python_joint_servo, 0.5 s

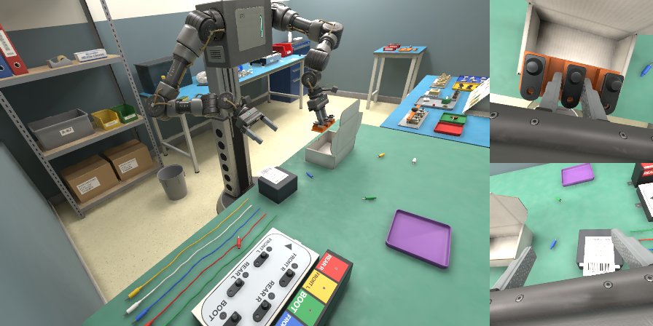R joints -22 41 -10 132 -1 -47 -140, 439 -338 225, 84 7 -53, 9 -100 0, 110. L joints 74 -1 -103 83 -72 -34 -10, 526 -6 162, 35 -1 -94, -4 -100 0, 28. Torso joints 918. Base. Camera 941 -1015 645, -58 61 -54, 77 63 -11
right.servo_j([-0.377, 0.722, -0.167, 2.302, -0.014, -0.820, -2.443])
right.gripper.move(0.110)
left.servo_j([1.300, -0.011, -1.795, 1.456, -1.260, -0.596, -0.168])
left.gripper.move(0.028)
torso.move(0.918)
base.move(0.000, 0.000, 0.000)

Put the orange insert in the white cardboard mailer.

left.servo_j([1.249, -0.056, -1.842, 1.213, -1.085, -0.548, -0.395])
left.gripper.move(0.020)
